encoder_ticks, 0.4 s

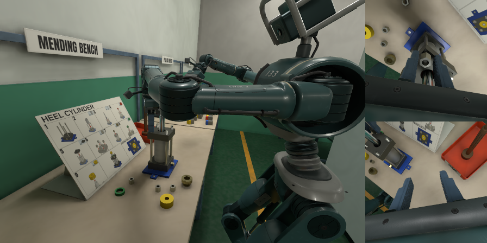R joints 104 74 -88 117 -78 63 -2, 468 -241 309, 45 45 -77, 71 -71 0, 49. L joints 87 18 -80 77 -95 98 85, 524 63 193, 0 1 -100, 45 -89 -1, 27. Torso joints 401. Base. Camera 255 674 430, 22 -93 -30, -97 -24 5
3236,2893,1047,3376,1160,2764,2031,49,3036,2249,1133,2920,964,3164,3015,27,401,0,0,2048

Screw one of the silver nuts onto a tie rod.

3236,2893,1046,3375,1160,2764,2030,49,3035,2248,1135,2921,963,3165,3086,0,401,0,0,2048
